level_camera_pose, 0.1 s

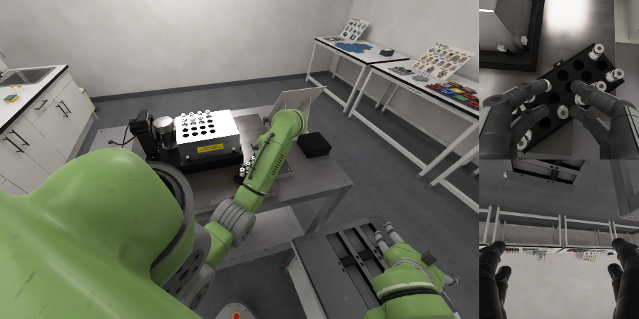R 438 505 153, 69 58 43, -53 0 85, 126, tips 18 -74 147, 18 74 147, -18 74 147, -18 -74 147. L 96 520 549, -16 86 48, 95 0 31, 28, tips 18 22 147, 18 -22 146, -18 -21 146, -18 22 147. Base. Head 42 46. Camera 1683, 0 72 69, 100 0 0
R610626288569558543447500585126t500500500i500500500m500500500r500500500 L524630387484586548595500531028t500500500i500500500m500500500r500500500 B500500500 E500500

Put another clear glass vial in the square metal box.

L527638386486587548596500528028
